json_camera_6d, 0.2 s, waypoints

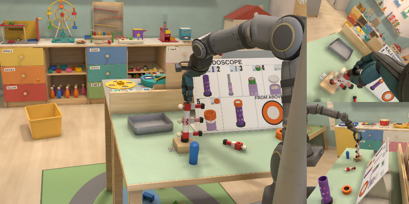R 114 -19 1108, -3 94 34, -17 -34 93, 21, tips 12 21 104, 18 55 105, 3 55 106. Base. Camera 547, 3 -94 -34
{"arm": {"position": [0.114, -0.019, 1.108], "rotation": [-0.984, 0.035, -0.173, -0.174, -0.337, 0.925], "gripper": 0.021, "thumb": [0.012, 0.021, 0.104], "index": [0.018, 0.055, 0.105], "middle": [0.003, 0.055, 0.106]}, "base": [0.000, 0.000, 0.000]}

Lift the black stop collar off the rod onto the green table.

{"arm": {"position": [0.113, -0.056, 1.094], "rotation": [-0.984, 0.034, -0.173, -0.174, -0.337, 0.925], "gripper": 0.007, "thumb": [0.013, 0.031, 0.102], "index": [0.018, 0.048, 0.103], "middle": [0.004, 0.052, 0.104]}, "base": [0.000, 0.000, 0.000]}
